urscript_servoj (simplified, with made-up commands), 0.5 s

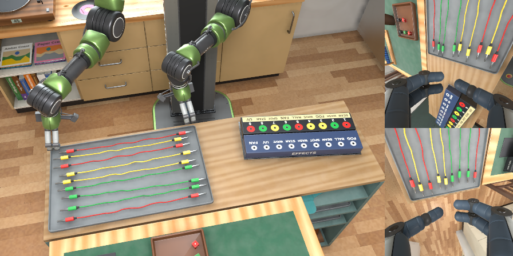R joints 30 28 65 -21 -107 -35, 558 -541 197, 29 -14 -95, 96 9 28, 17, tips 0 -18 129, 12 16 130, -12 16 130. L joints -40 20 77 5 -110 51, 511 -80 200, 46 17 -87, -88 -8 -47, 17, tips 0 18 130, 12 -16 130, -12 -16 130. Torso joints 769. Base. Camera 1319 -158 1269, -58 6 -81, 11 99 0
right: servoj([0.5302, 0.4923, 1.1338, -0.3712, -1.8753, -0.6129])
right: rq_move(220)
right: set_thumb([0.000, -0.018, 0.129])
right: set_index([0.012, 0.016, 0.130])
right: set_middle([-0.012, 0.016, 0.130])
left: servoj([-0.7046, 0.3542, 1.3482, 0.0887, -1.9113, 0.8905])
left: rq_move(220)
left: set_thumb([0.000, 0.018, 0.130])
left: set_index([0.012, -0.016, 0.130])
left: set_middle([-0.012, -0.016, 0.130])
set_torso([0.769])
set_base([0.000, 0.000, 0.0000])

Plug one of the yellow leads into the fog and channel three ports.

right: servoj([0.5296, 0.4947, 1.1183, -0.3697, -1.8636, -0.6071])
right: set_thumb([0.000, -0.018, 0.130])
right: set_index([0.012, 0.017, 0.131])
right: set_middle([-0.012, 0.017, 0.131])
left: servoj([-0.7050, 0.3526, 1.3385, 0.0888, -1.9004, 0.8899])
left: rq_move(219)
left: set_index([0.012, -0.017, 0.131])
left: set_middle([-0.012, -0.017, 0.131])
set_torso([0.717])
set_base([0.000, 0.000, 0.0003])
